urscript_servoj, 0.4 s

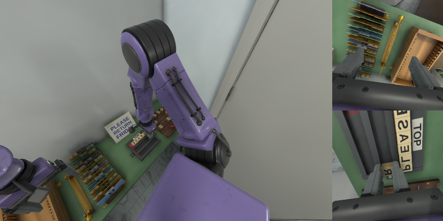R joints 146 2 -14 128 26 -22 71, 378 -324 37, 0 0 -100, 99 -13 0, 23. L joints 152 12 41 110 -13 -69 71, 420 59 212, 0 0 -100, 0 100 0, 94. Torso joints 706. Base. Head -58 46. Camera 93 -68 633, 37 -59 -72, -85 -53 0
servoj([2.5407, 0.0324, -0.2415, 2.2386, 0.4470, -0.3764, 1.2439]) # right
rq_move(193) # right
servoj([2.6494, 0.2054, 0.7204, 1.9268, -0.2228, -1.1989, 1.2454]) # left
rq_move(0) # left
set_torso([0.706])
set_base([0.000, 0.000, 0.0000])
set_head([-1.0106, 0.8023])

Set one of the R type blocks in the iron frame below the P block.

servoj([2.4934, 0.0663, -0.2490, 2.2199, 0.4338, -0.3380, 1.2135]) # right
rq_move(220) # right
set_base([0.000, 0.000, 0.0003])
